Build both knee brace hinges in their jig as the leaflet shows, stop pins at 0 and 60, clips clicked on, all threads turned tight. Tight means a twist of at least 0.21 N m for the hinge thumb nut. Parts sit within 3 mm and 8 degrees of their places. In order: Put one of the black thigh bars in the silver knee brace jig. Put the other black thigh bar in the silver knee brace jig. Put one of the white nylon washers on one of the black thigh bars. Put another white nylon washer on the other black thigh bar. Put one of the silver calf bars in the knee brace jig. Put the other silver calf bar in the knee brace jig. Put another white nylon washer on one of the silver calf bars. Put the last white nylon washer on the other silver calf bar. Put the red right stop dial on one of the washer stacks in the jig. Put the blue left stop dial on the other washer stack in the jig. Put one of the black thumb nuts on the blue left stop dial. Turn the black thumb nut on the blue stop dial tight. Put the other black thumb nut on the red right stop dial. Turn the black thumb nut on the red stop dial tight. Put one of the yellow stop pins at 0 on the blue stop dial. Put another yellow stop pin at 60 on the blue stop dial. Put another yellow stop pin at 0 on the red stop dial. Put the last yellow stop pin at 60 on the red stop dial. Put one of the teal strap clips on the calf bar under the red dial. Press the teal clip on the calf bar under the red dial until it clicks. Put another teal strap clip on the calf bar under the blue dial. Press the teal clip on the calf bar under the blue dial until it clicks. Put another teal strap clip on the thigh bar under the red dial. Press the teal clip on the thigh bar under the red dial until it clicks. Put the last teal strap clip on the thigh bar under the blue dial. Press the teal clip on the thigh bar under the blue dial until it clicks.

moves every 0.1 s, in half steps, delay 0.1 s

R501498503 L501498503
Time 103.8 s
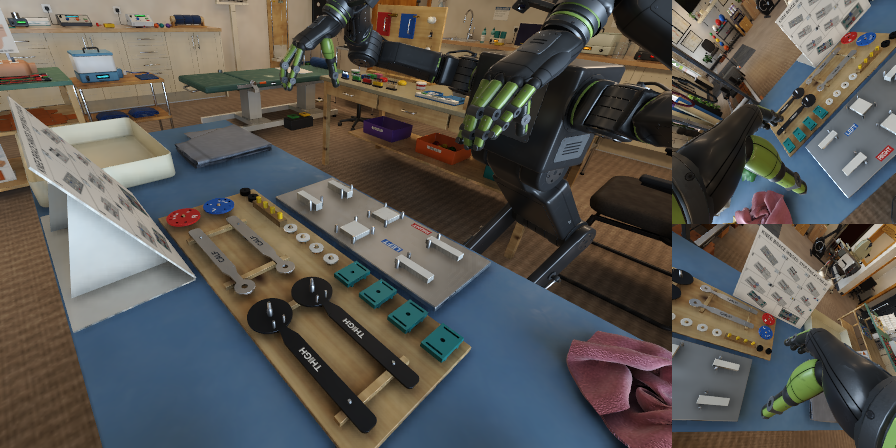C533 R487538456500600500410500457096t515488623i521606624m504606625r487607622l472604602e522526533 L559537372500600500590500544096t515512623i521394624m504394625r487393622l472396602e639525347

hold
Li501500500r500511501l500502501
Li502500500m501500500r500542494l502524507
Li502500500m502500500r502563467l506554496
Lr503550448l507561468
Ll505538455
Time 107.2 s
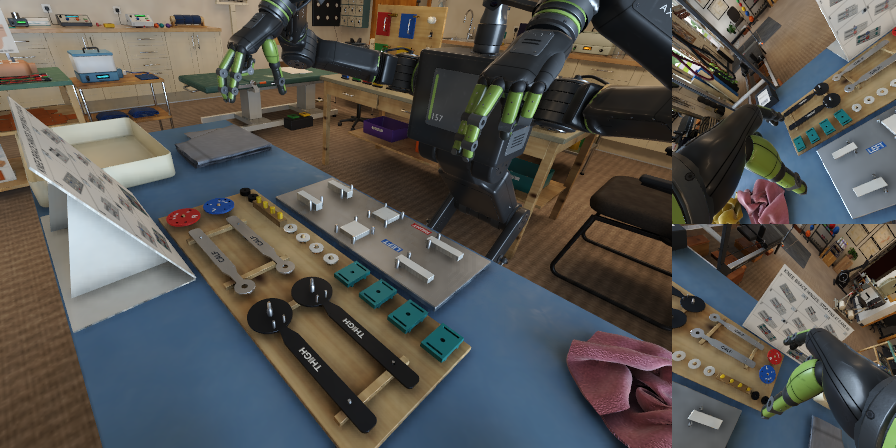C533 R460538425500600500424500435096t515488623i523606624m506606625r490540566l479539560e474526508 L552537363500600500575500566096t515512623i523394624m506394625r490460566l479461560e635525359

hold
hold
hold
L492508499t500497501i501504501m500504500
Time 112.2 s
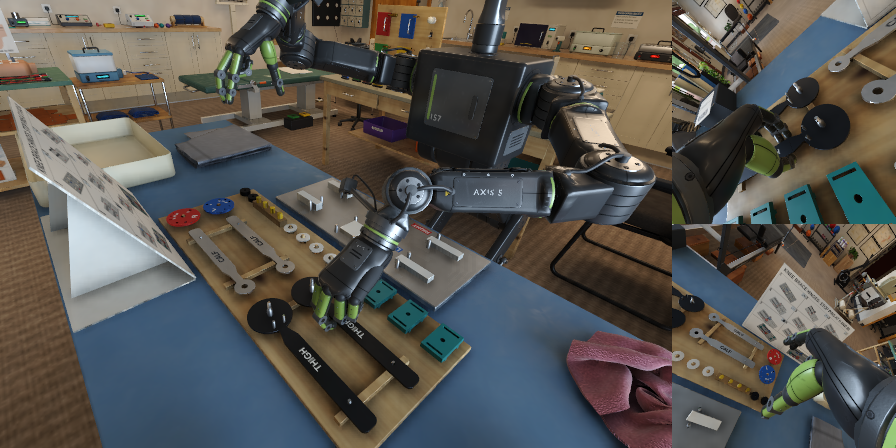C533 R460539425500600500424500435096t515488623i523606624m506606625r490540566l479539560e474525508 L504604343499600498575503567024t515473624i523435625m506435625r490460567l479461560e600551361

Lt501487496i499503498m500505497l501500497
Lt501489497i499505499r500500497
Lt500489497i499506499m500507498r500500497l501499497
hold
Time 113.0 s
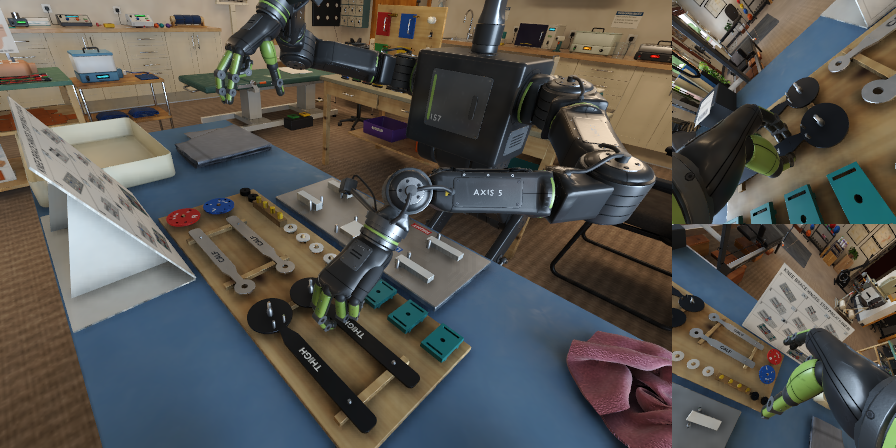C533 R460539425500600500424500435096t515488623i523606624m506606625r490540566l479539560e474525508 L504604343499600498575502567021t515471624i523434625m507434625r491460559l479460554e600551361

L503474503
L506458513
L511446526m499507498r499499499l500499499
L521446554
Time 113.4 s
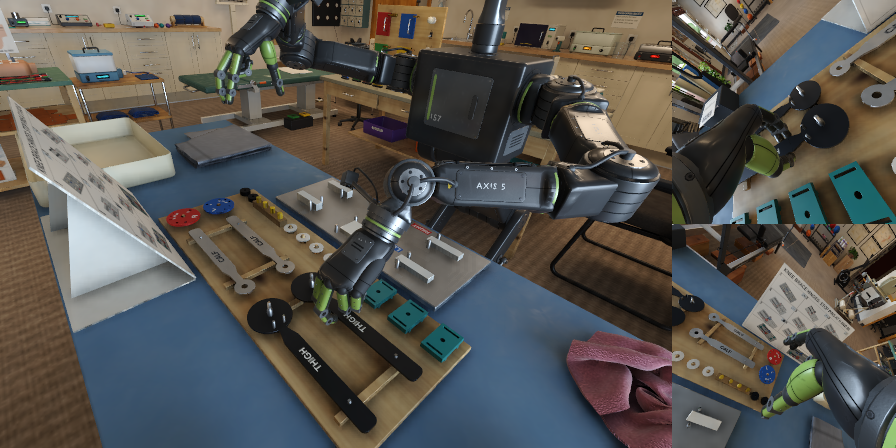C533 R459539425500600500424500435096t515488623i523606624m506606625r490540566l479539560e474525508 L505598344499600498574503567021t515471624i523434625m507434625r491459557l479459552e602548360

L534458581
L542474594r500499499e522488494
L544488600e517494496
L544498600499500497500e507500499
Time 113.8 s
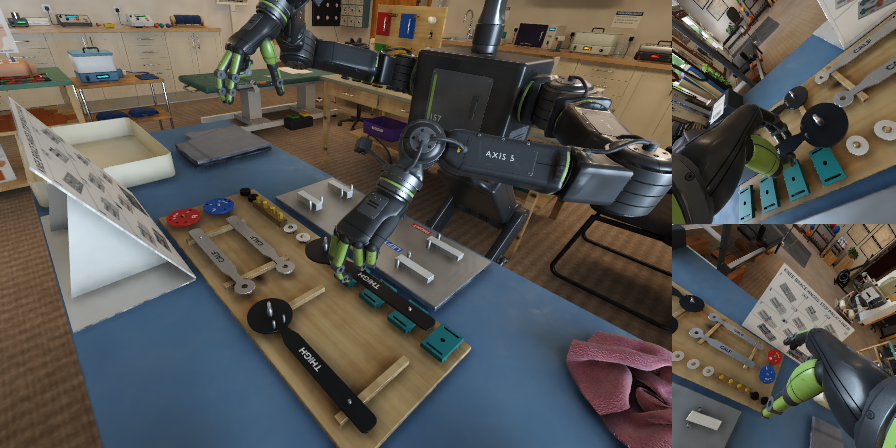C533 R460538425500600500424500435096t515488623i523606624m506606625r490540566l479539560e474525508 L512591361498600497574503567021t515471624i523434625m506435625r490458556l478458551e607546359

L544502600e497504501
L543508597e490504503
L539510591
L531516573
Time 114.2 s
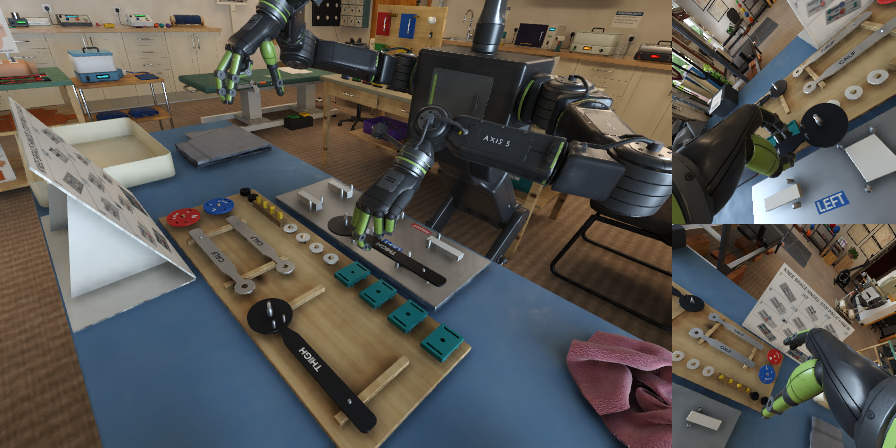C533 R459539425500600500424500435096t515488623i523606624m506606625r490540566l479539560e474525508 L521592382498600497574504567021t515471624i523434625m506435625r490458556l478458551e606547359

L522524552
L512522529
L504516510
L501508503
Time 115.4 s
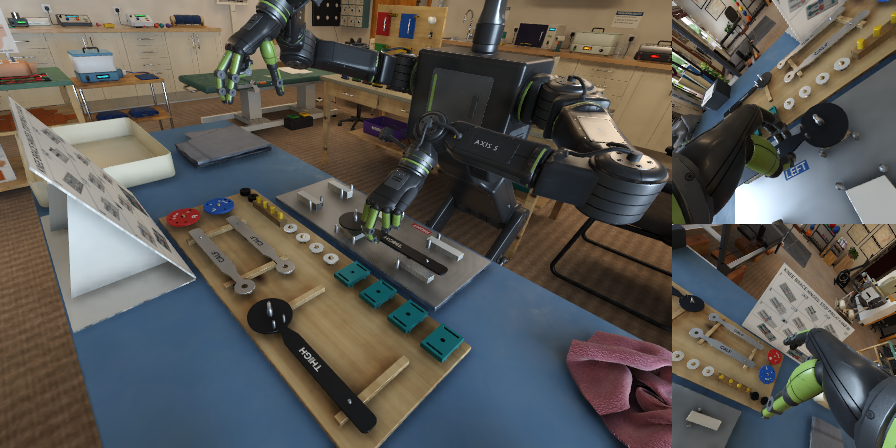C533 R459539425500600500424500435096t515488623i523606624m506606625r490540566l479539560e474525508 L525597391499600497575503567021t515471624i523434625m506435625r490458556l478458551e604550360

L502506501500506504500
L502508501500506504500
L502508501
L501508503t499489497m500507497
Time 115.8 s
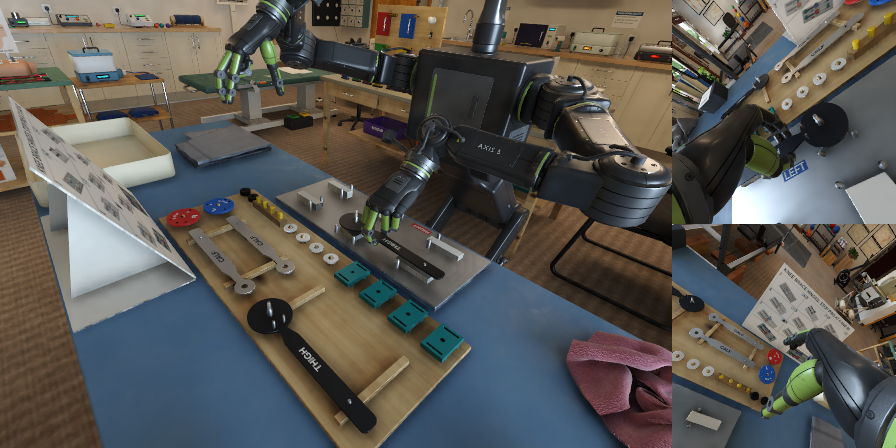C533 R460539425500600500424500435096t515488623i523606624m506606625r490540566l479539560e474525508 L525599391496600498577504564021t515471624i523434625m506435625r490458556l478458551e606552359

L501506503
L502508501
L502508501
L502508501
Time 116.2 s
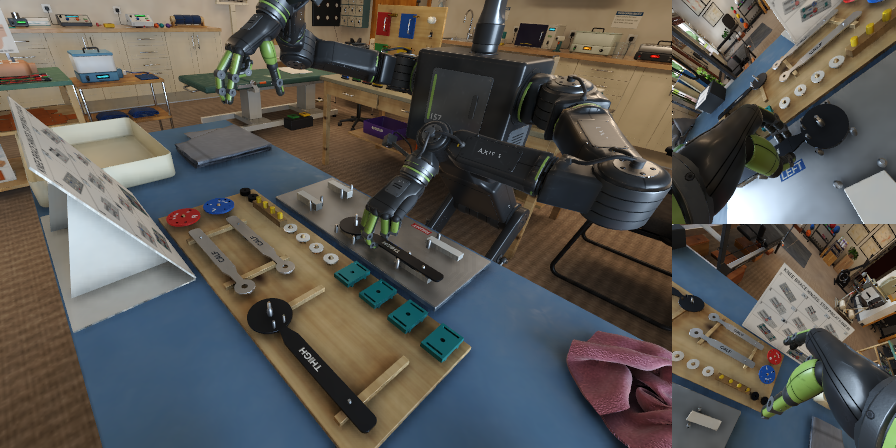C533 R459539425500600500424500435096t515488623i523606624m506606625r490540566l479539560e474525508 L525601391496600498577504564021t515471624i523434625m506435625r490458556l478458551e606553360

L502506501
hold
L502498501
hold
hold
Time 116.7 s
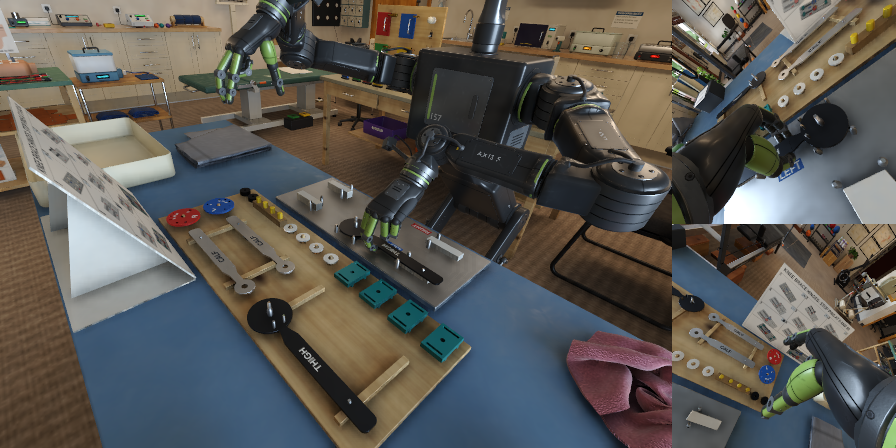C533 R459539425500600500424500435096t515488623i523606624m506606625r490540566l479539560e474525508 L525602391496600498577504564023t515472624i523434625m506434625r490458556l478458551e606554360

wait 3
Lt500492498i500504499m500505498
Lt500497500i500501500m500502500
Lt500501500i500499500m500499500
Lt500503500i500497500m500497500
hold
hold
Lt500501500m500499500r500502502l500501502
Lt500501500m500499500r500502506l500501503
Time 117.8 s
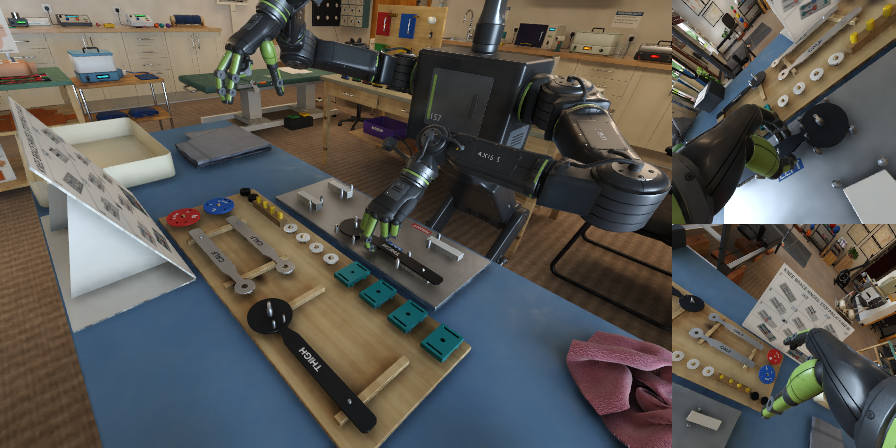C533 R459539425500600500424500435096t515488623i523606624m506606625r490540566l479539560e474525508 L525602391496600498577504564028t515474624i523431625m506432625r490458557l478459552e606554360

Li500499500l500501503
Lt500501500l501503503
Lr500500502l501502503
L502496501t500505500i500496500m500496500r500500502l501501503
L502484501r500500502
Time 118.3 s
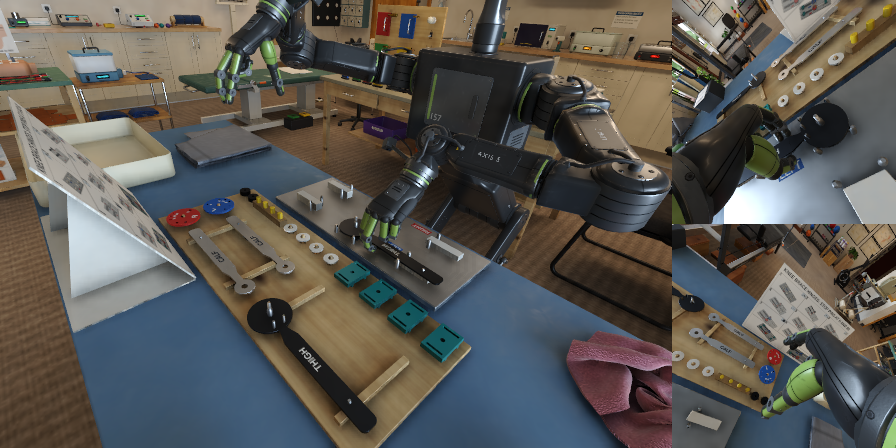C533 R459539425500600500424500435096t515488623i523606624m506606625r490540566l479539560e474525508 L525602391496600498577504564030t514475624i523430625m506431625r490460563l479462557e606554360

L500468500r500500502l500500502
L492454488r500500502
L481448471m500499500
L468456444l500499501
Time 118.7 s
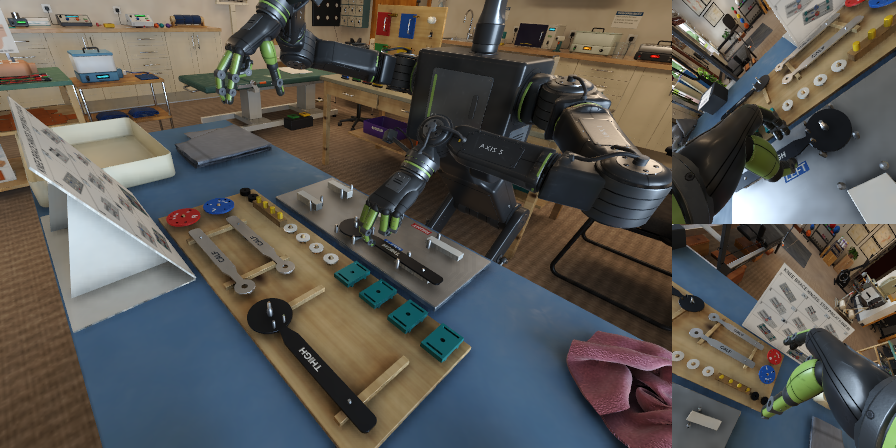C533 R460539425500600500424500435096t515488623i523606624m506606625r490540566l479539560e474525508 L524595389496600498577504564038t514480624i523427625m506427625r490460565l479462559e606549359

L457470425
L451484413500498500500e494484500
L449492413
L451494413
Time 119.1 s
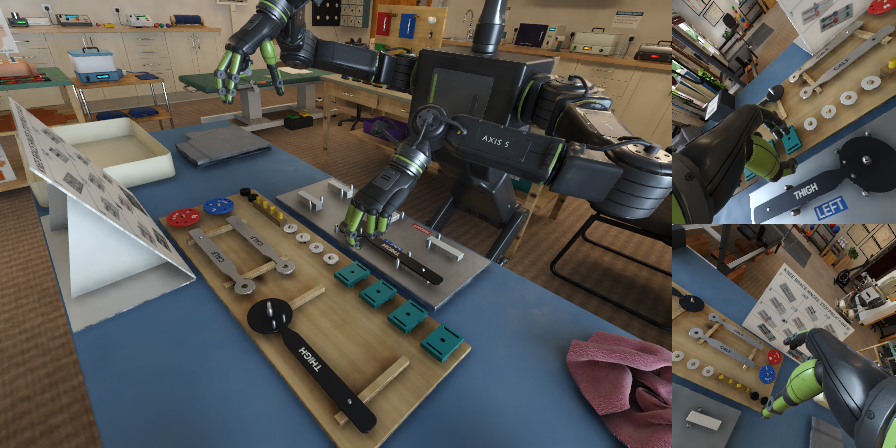C533 R459539425500600500424500435096t515488623i523606624m506606625r490540566l479539560e474525508 L514590373497600498577504564038t514480624i523427625m506426625r490460566l479461560e605546359

L451498413498498499500
L449498413
L449498413
L449498413e453496516
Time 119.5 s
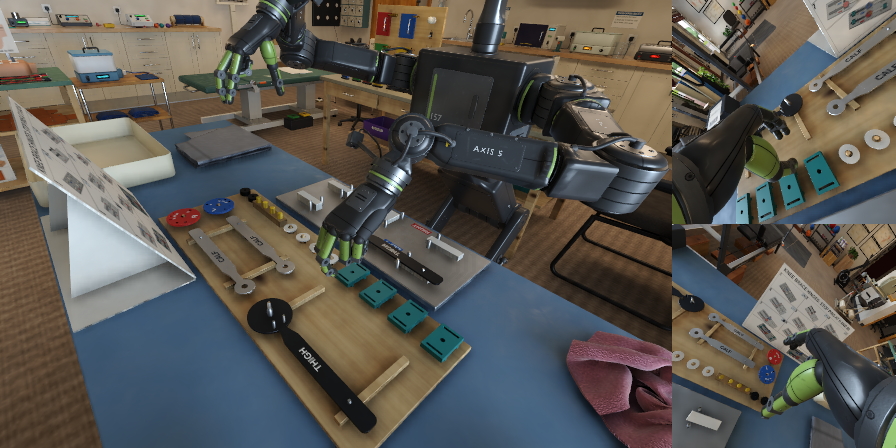C533 R459539425500600500424500435096t515488623i523606624m506606625r490540566l479539560e474525508 L503590354498600498576503565038t514480624i523427625m506426625r490460566l479461560e598546361

L449502413e444496521
L451508418500498500500e437498529
L457518425e430506534
L468528446497498501500e446510532
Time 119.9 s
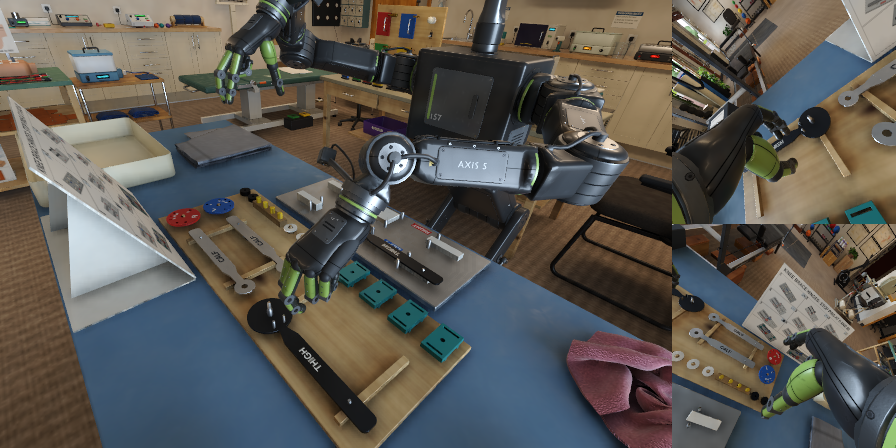C533 R459539425500600500424500435096t515488623i523606624m506606625r490540566l479539560e474525509 L492591335499600499576502565038t514480624i523427625m506426625r490460566l479461560e585546367

L482538469
L494530487
L501518498
hold
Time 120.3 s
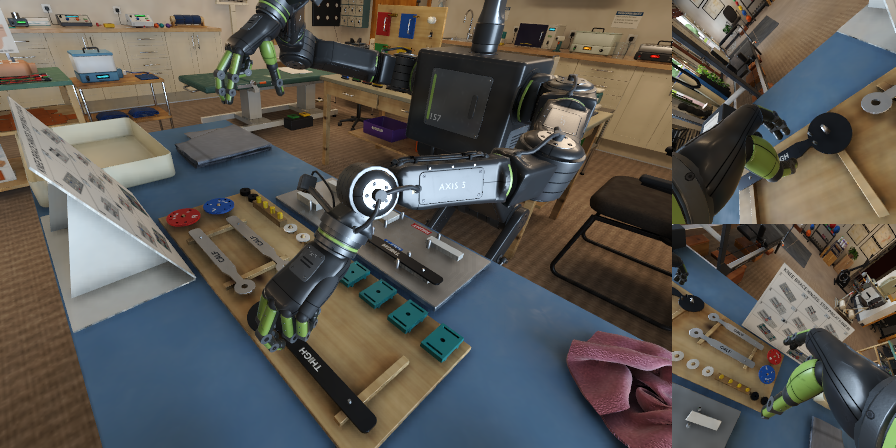C533 R459539425500600500424500435096t515488623i523606624m506606625r490540566l479539560e474525509 L488598328499600498575502566038t514480624i523427625m506426625r490460566l479461560e580548370

L501502503
hold
hold
hold
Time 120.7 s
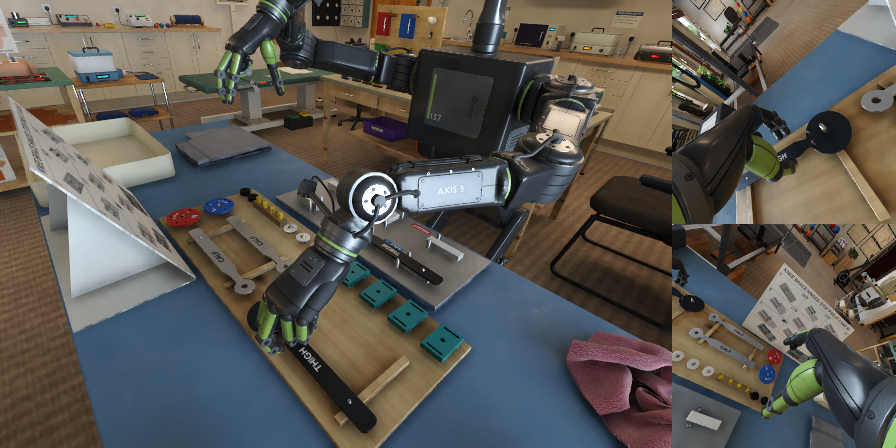C533 R459539425500600500424500435096t515488623i523606624m506606625r490540566l479539560e474525509 L488599329499600498575503566038t514480624i523427625m506426625r490460566l479461560e580548370

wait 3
L504504500
L506512500501498498500
L506518500
L504518501
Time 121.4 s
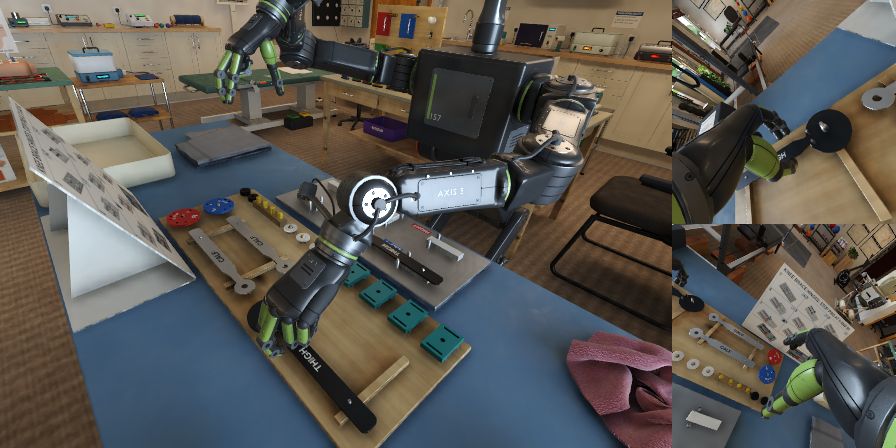C533 R459539425500600500424500435096t515488623i523606624m506606625r490540566l479539560e474525509 L488601328499600498575502566038t514480624i523427625m506426625r490460566l479461560e580550370

L504514501
L504510501
hold
hold
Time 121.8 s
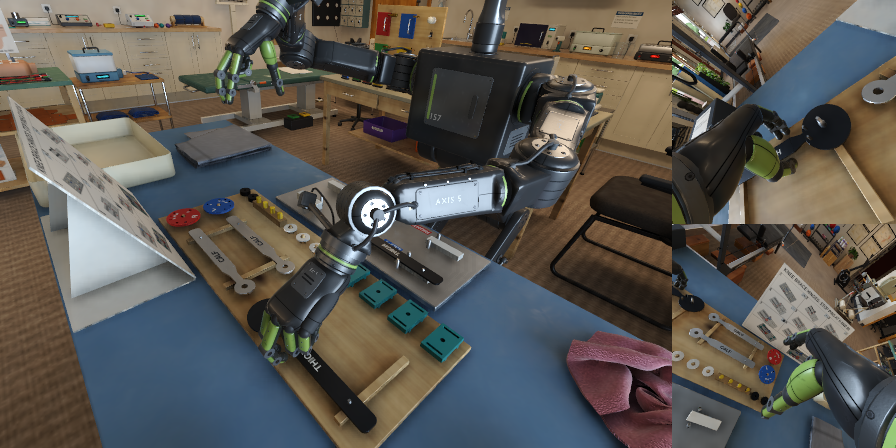C533 R459539425500600500424500435096t515488623i523606624m506606625r490540566l479539560e474525509 L489604328500600498575502566038t514480624i523427625m506426625r490460566l479461560e580551371

Lt501495500i500505500m500505500
Lt501489500i500511500m500511500
Li500511500m500511500
Lt500498500i500501500m500501500
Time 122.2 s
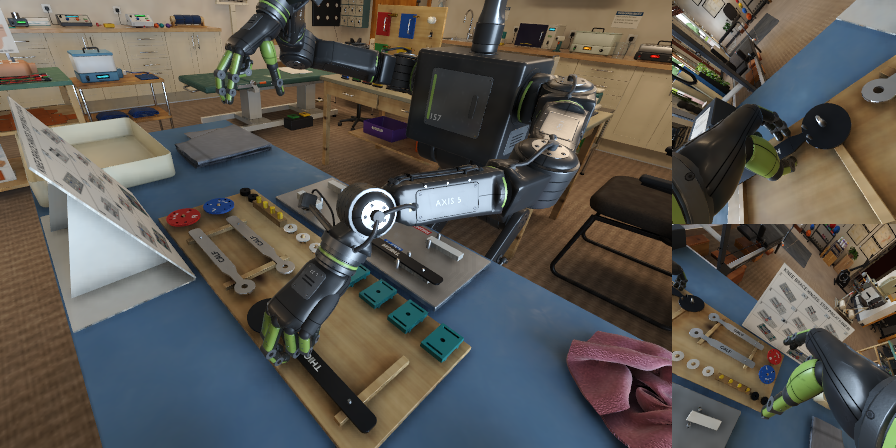C533 R459539425500600500424500435096t515488623i523606624m506606625r490540566l479539560e474525509 L489604328500600498575502566024t515473624i523434625m506434625r490460566l479461560e580551371

Lt500494498i500501499m500500499r500500498l500500498
Lt501488497i499503499m500503498r500500497l501500497
Lt501488497i499505499m500505498
Lt501489497i499507498m500507498r500500497l501499497
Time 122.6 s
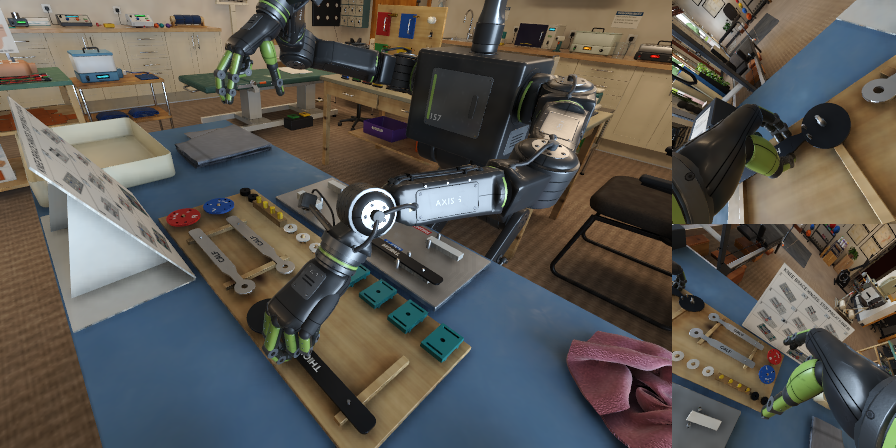C533 R459539425500600500424500435096t515488623i523606624m506606625r490540566l479539560e474525509 L489604328500600498575502566022t515471624i523434625m506434625r490460563l479461557e580551371

Lt501489497i500508498r500500497
Ll500500498
Lt501488497i499507498r500500497l500500498
Ll500500498
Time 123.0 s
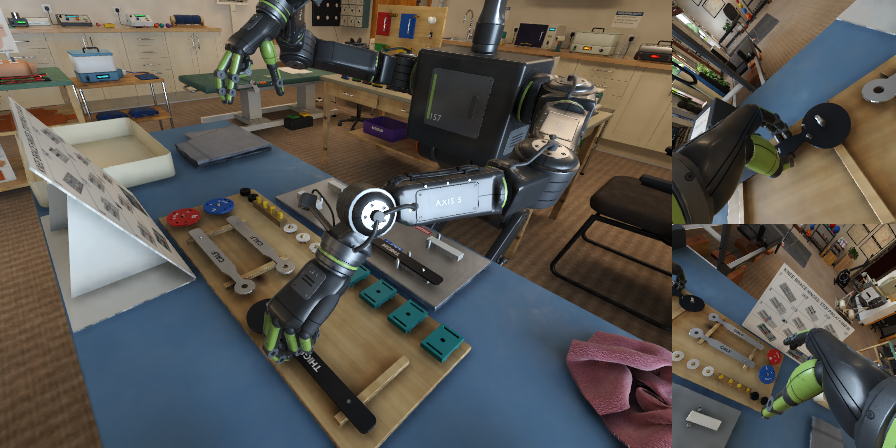C533 R459539425500600500424500435096t515488623i523606624m506606625r490540566l479539560e474525509 L489604328500600498575502566021t515471624i524435625m507435625r490460560l479460554e580551371

L501488503
L503476503r500499498l500499498
L509456510
L517446522
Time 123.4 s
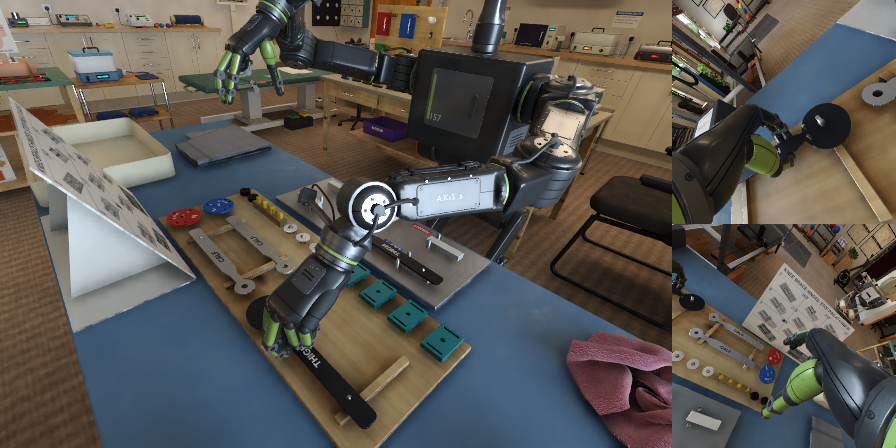C533 R459539425500600500424500435096t515488623i523606624m506606625r490540566l479539560e474525509 L489600329500600498575502566021t515471624i523435625m507435625r490459557l478459552e581549369

L533448548r499499499l500499499
L550458570e564480465
L560474582
L562486587r500498499
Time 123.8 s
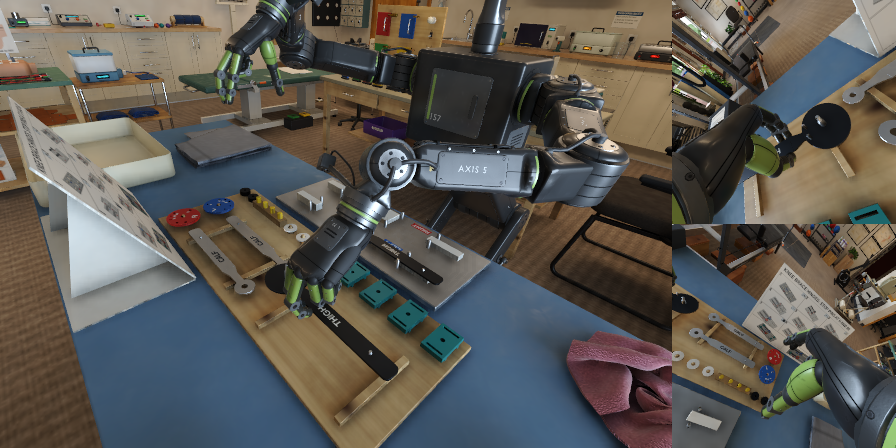C533 R460539425500600500424500435096t515488623i523606624m506606625r490540566l479539560e474525509 L498591342499600497575503567021t515471624i523435625m507435625r490458556l478458551e595545362

L563496590
L561500589
L561500589
L561500589e531496493
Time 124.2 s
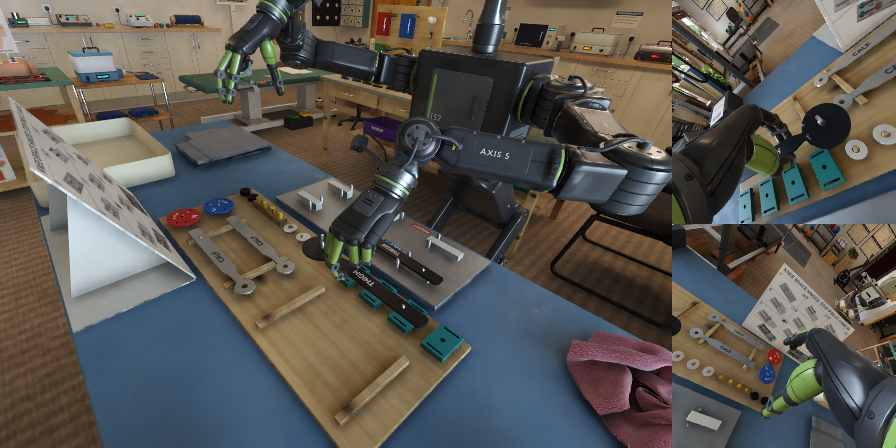C533 R460539425500600500424500435096t515488623i523606624m506606625r490540566l479539560e474525508 L511590361498600497575503566021t515471624i523435625m507435625r490457556l478458551e605547359

L562500587
L562500587
L561500589
L561500589
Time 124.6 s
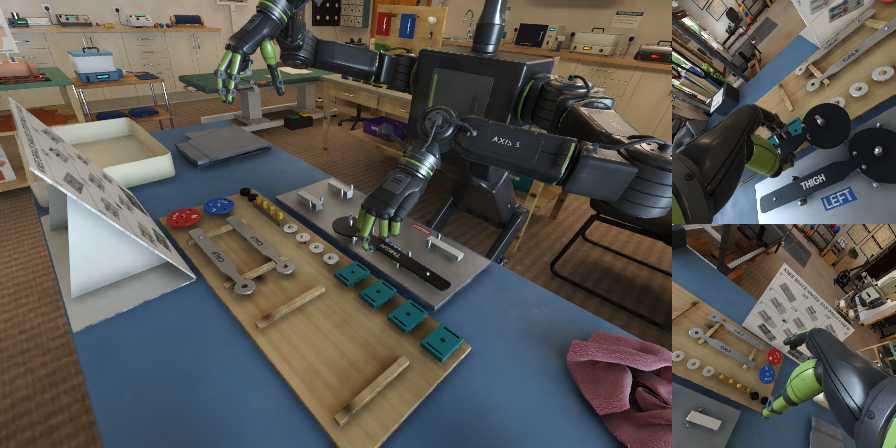C533 R460539425500600500424500435096t515488623i523606624m506606625r490540566l479539560e474525508 L525590380498600498575503567021t515471624i523435625m507435625r490457556l478458551e611547358

L561500589e496500500
L559502588
L558504586
L554510580
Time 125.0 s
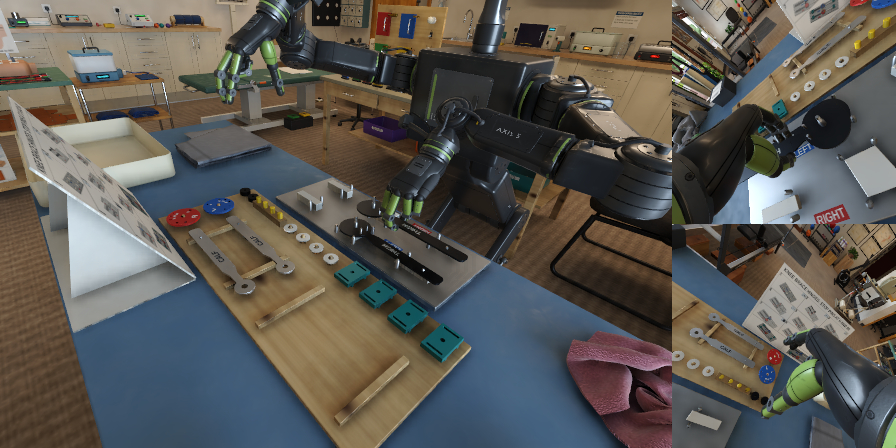C533 R460539425500600500424500435096t515488623i523606624m506606625r490540566l479539560e474525508 L538591398498600498575503567021t515471624i523435625m507435625r490457556l478458551e608548358

L543518565
L531524547
L516520524
L507516509
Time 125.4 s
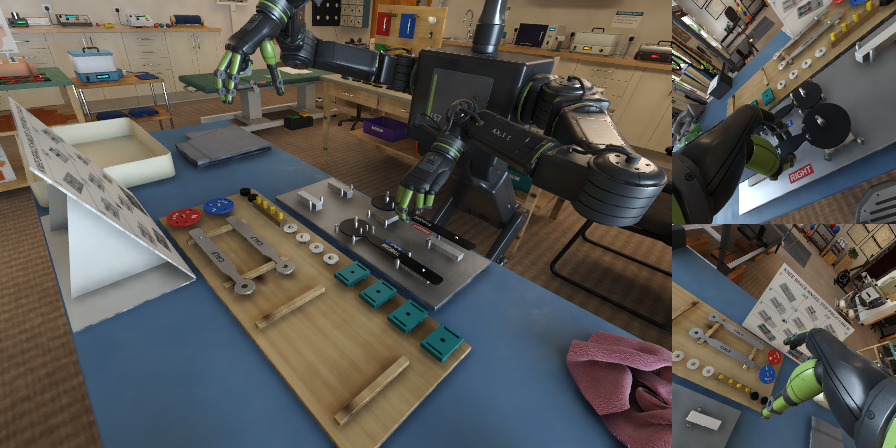C533 R459539425500600500424500435096t515488623i523606624m506606625r490540566l479539560e474525508 L544595408498600498575503567021t515471624i523435625m507435625r490457556l478458551e603552360

hold
hold
hold
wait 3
L502500501
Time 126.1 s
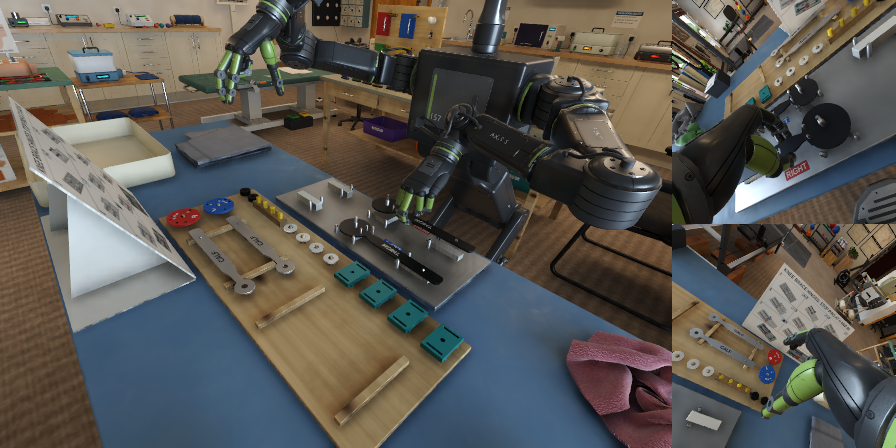C533 R460539425500600500424500435096t515488623i523606624m506606625r490540566l479539560e474526508 L545597408499600498575502566021t515471624i523435625m507435625r490457556l478458551e603553360

L502504501499500502500
L502508501
L502508501501502503500e509500499
L502508501e509502499
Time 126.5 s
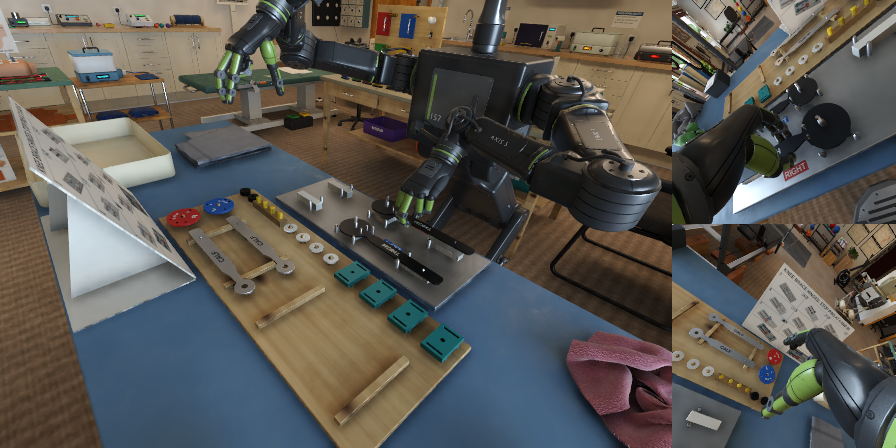C533 R459539425500600500424500435096t515488623i523606624m506606625r490540566l479539560e474525508 L545598408498600498575503566021t515471624i523435625m507435625r490457556l478458551e604554360

L502508501i500506499m499506498e504502500
L502510501
L500508500
L502508501
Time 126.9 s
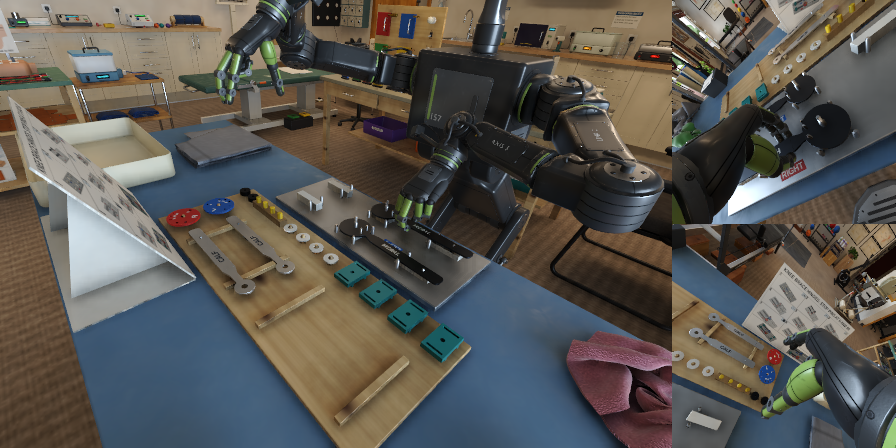C533 R459539425500600500424500435096t515488623i523606624m506606625r490540566l479539560e474526508 L545601408497600499575503566021t515471624i524435625m506435625r490457556l478458551e605555360

L502508501
L502506501
hold
L502498501
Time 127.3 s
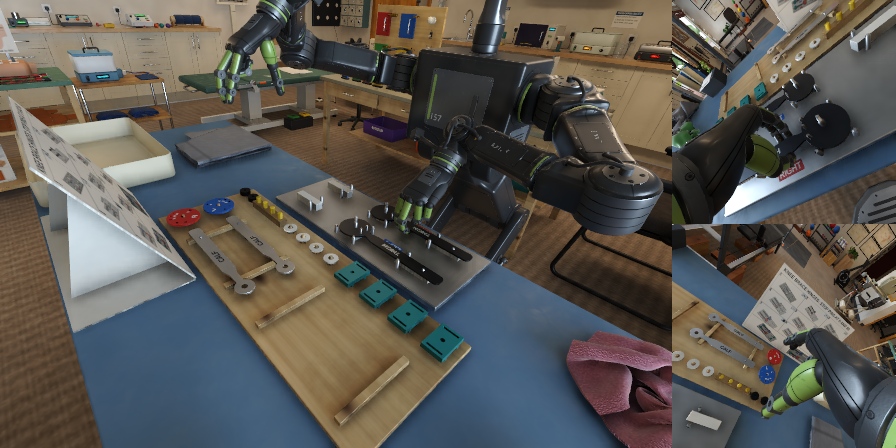C533 R460538425500600500424500435096t515488623i523606624m506606625r490540566l479539560e474525508 L545602408497600499575503566021t515471624i524435625m506435625r490457556l478458551e606556360

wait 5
Lt500493498i499503499m500503499
Lt500499500i500501500m500501500
Lt500502500i500498500m500498500
Lt500503500i500497500m500497500
Li500497500m500497500
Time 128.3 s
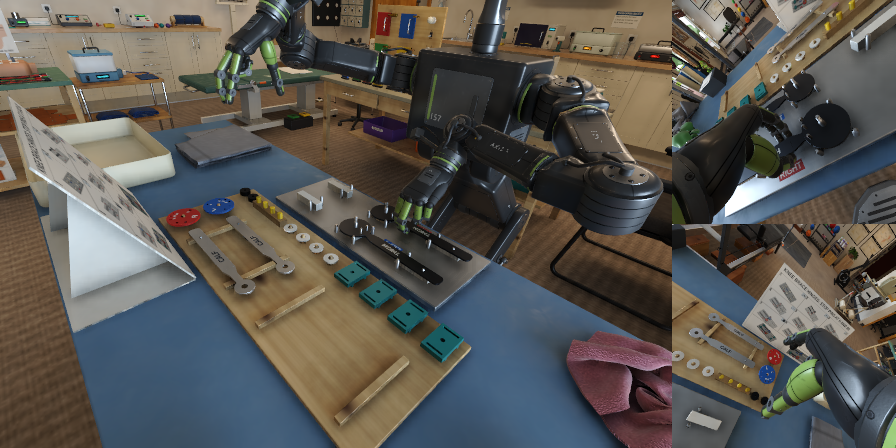C533 R459539425500600500424500435096t515488623i523606624m506606625r490540566l479539560e474526508 L545602408497600499575503566025t515473624i524433626m506433625r490457556l478458551e605556360

hold
Lt500501500i500498500r500500503l500501501
Li500499500m500499500r500502506l501502505
Lt500501500r500501504l500502504
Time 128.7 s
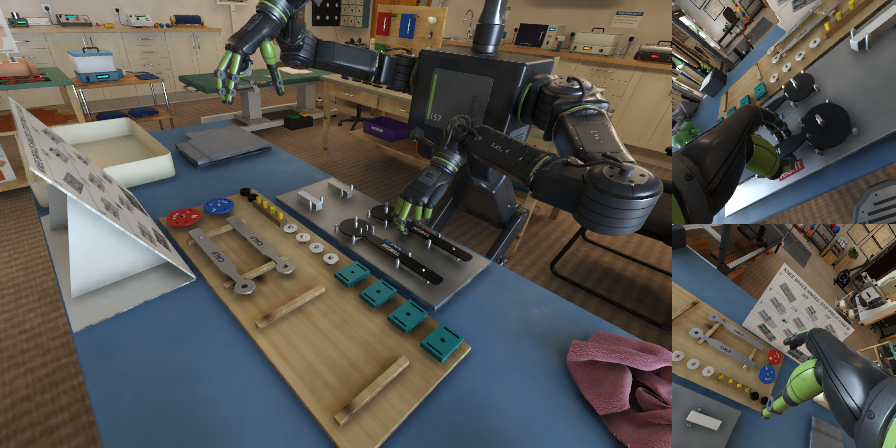C533 R459539425500600500424500435096t515488623i523606624m506606625r490540566l479539560e474526508 L545602408497600499575503566029t515475624i524430626m506431625r490457559l478459553e606556360

Lr500502505l501502504
Lr500501504l501502503
R502500501 Lr500502503
R503508499499502502500 Lr500500502l500500502
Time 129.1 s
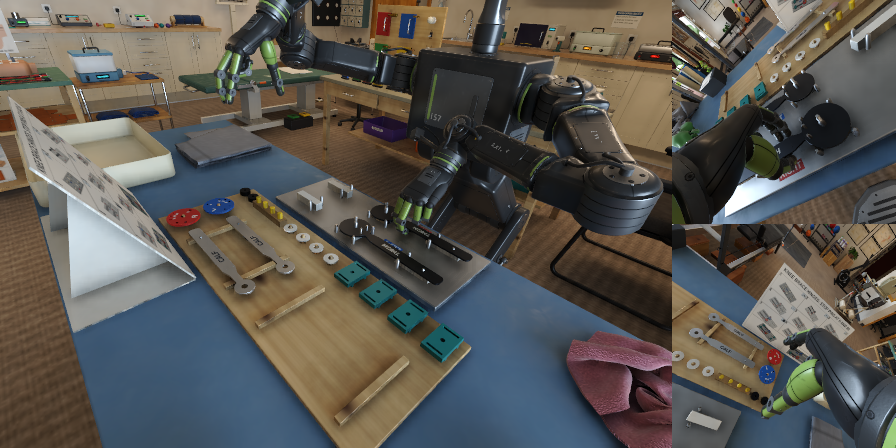C533 R459539425500600500424500435096t515488623i523606624m506606625r490540566l479539560e474526508 L545602408497600499575503566030t515476624i524430626m506430625r490459564l479462557e606556360

R505528498500502506500e498498514 Lr500500502
R507550499498502510500e497498523
R512572503498502510500e496504531 Ll500499501
R519592506498500506500e496506537
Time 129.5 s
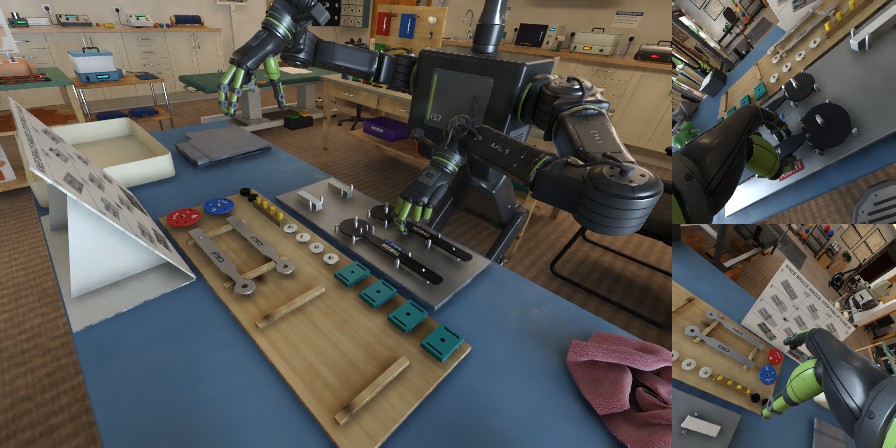C533 R461549424494600499423495436096t515488623i523606624m506606625r490541566l479539560e474526513 L545602408497600499575503566030t515476624i524430626m506430625r490459566l478461559e606556360

R527602513e497502540
R534602522499498497500e498504538
R537590526498496495500e498506536
R533568524499496493500e499508523
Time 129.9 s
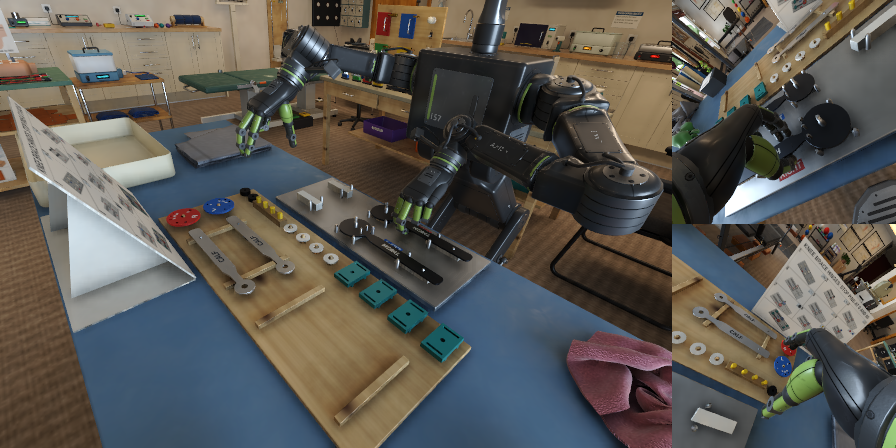C533 R468571428495600498425495435096t515488623i523606624m506606625r490540566l479539560e473527521 L545602408497600499575503566030t515476624i524430626m506430625r490459566l478461559e606556360

R521540517500498494500e500506511
Re500500504
R504500501
R502496501
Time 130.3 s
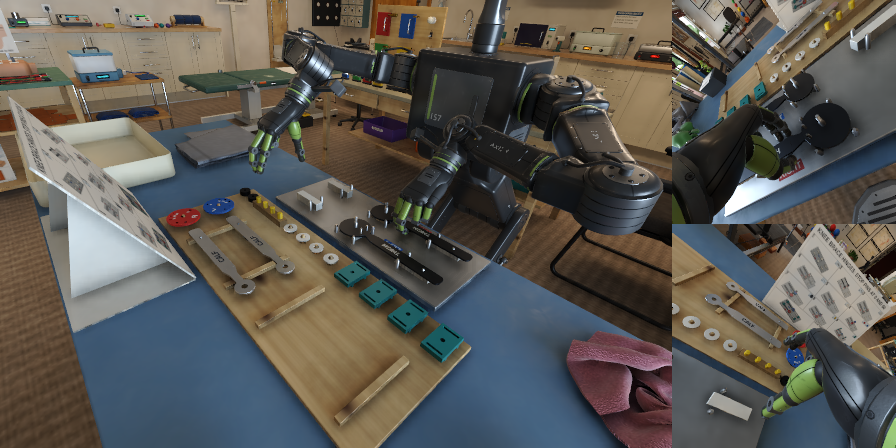C533 R470577430498600498425497434096t515488623i523606624m506606625r490540566l479539560e473527523 L545602408497600499575503566030t515476624i524430626m506430625r490459566l478461559e606556360

R502498501
hold
hold
hold
R504496501
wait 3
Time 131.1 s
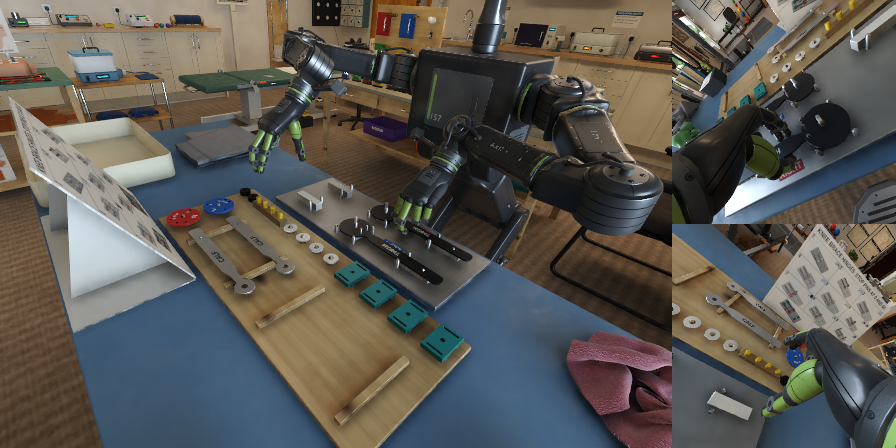C533 R471577430498600498425497434096t515488623i523606624m506606625r490540566l479539560e473527523 L545602408497600499575503566030t515476624i524430626m506430625r490459566l478461559e606556360

R503500497t500511501i500485501m500488500 L502484501t500504501i500496500m500496500
R504502491 L500468500
R507506483t500514501i501488500m500488500 L497450492i500497500
R509510478t500512500i501489500m500488500 L497436480t500494500i500506500m500505500
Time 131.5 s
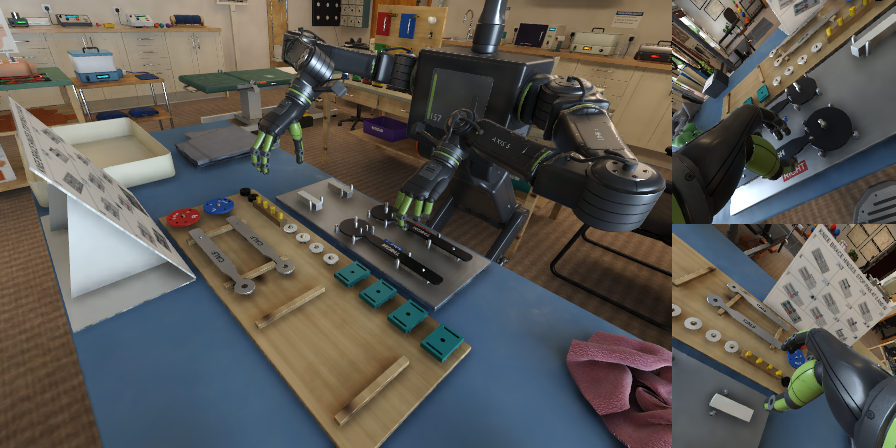C533 R471577428498600498425497434078t515500624i523590625m506594625r490540566l479539560e473527521 L544596408497600499575503566037t515479625i524427626m506427625r490459566l478461559e605552360

R509514471t500512500i500488500m500488500 L507428460i500506500m500505500
R508514469t500511500i500488500m500488500 L520428444501500498500i500506500m500505500
R511514468t500511500i500495500m500489500 L533438429t500497499m500501499
R513514468t500503500i500496500m500495500 L539452419t500493498i499504499m500503499r500500498l501500499e616468495
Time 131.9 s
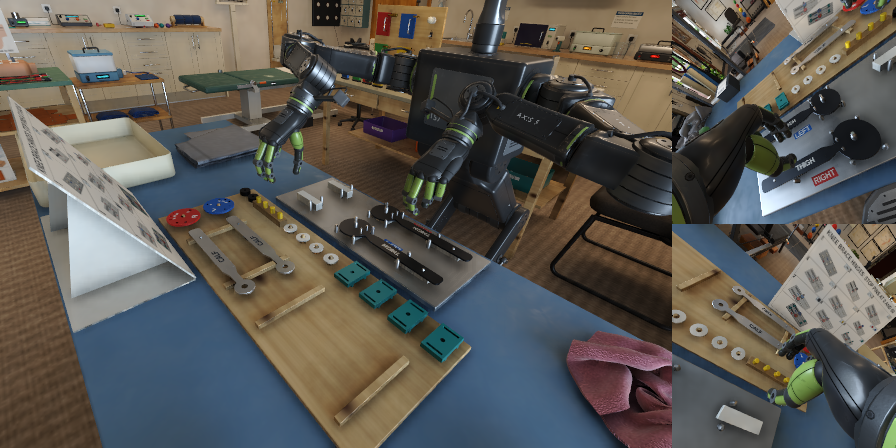C533 R473581422498600498425497434049t515514625i524577625m506579625r490540566l479539560e473529513 L547581396498600499575502566024t515472624i524433626m506432625r490459566l478461559e619543357

R513516467t500503500m500496500 L539466412t500501500i500500499m500501500r500501500l501500500e615476508
R511516468t500499500i500499500m500499500 L535472408t500502501i500499500m500501501
R508516469t500508499i500496499m500495499r500500499l500500499 L531476407501500498500r500500501l500500501
R508520469t500503500i500499500m500499500r500499500 L531478407
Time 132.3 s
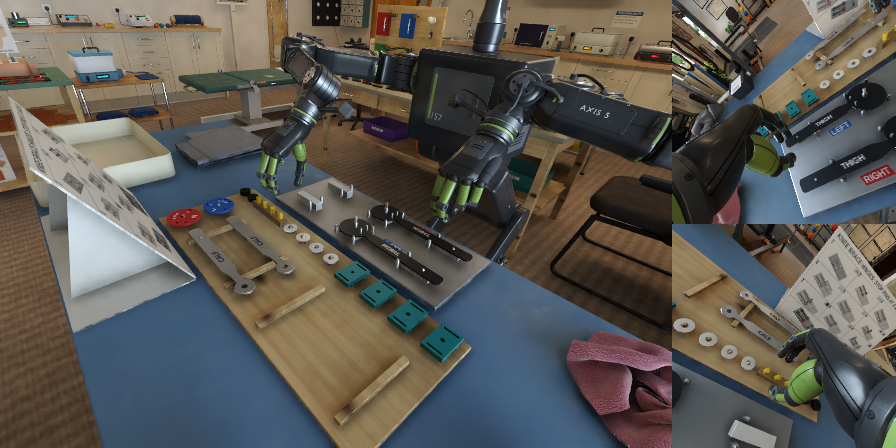C533 R475585414498600498425498434043t515517624i524575625m506575625r490541566l479539560e474530505 L555575376499600500575501566024t515472625i524433625m506433625r490460566l479461559e643540359

R507518471t500509499i500495500m500495499r500500499 L531474407
R509522473t500499500i500501500m500501500r500500501 L531474407
R508524475l500500501 L531476407498498499500
R506526479 L530476409
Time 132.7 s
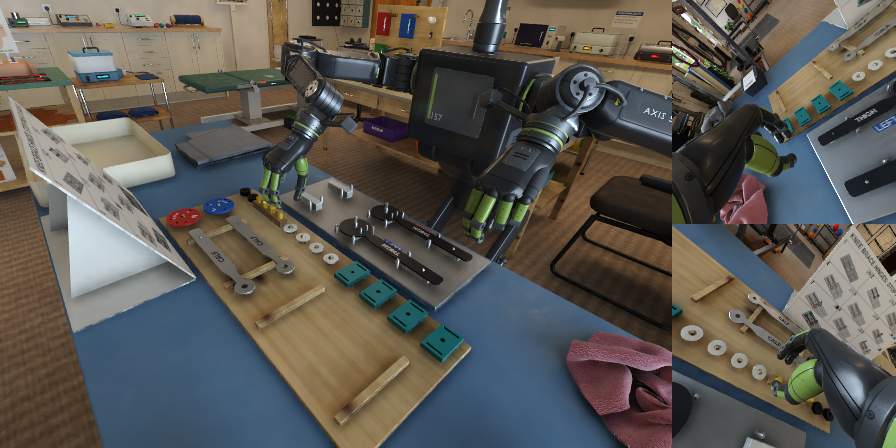C533 R476590407498600498425497434038t515521624i524574625m506574625r490540566l479539559e475533499 L562570354500600500575501566024t515473625i524433625m506433625r490460566l479461560e655539363

R506530485 L529476412
R504530491r500500499 L529476417499500497500
R501526496 L523478432
R500520500 L518484449
